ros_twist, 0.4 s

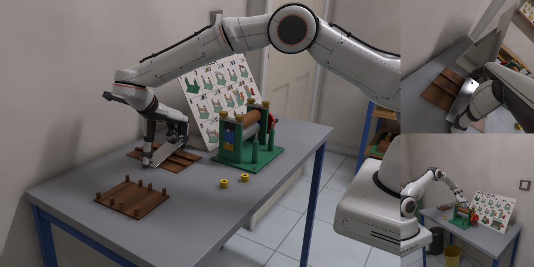R 725 125 21, 0 -5 -100, 1 -100 5, 136, tips 22 -17 175, 34 149 177, 9 149 178, -14 57 93, -30 55 84. Base. Camera 51 881 496, 54 -76 -38, -81 -58 1

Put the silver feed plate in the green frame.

twist: {linear: {x: 0.000, y: 0.010, z: 0.006}, angular: {x: 0.07, y: -0.01, z: 0.00}}
gripper: {position: 0.136}
thumb: {thumb_x: -0.003, thumb_y: 0.002, thumb_z: 0.001}
index: {index_x: 0.000, index_y: 0.000, index_z: 0.000}
middle: {middle_x: 0.000, middle_y: 0.000, middle_z: 0.000}
ring: {ring_x: 0.000, ring_y: 0.000, ring_z: 0.000}
little: {little_x: 0.000, little_y: 0.000, little_z: 0.000}
cmd_vel: {linear: {x: 0.000, y: 0.000}, angular: {z: 0.000}}
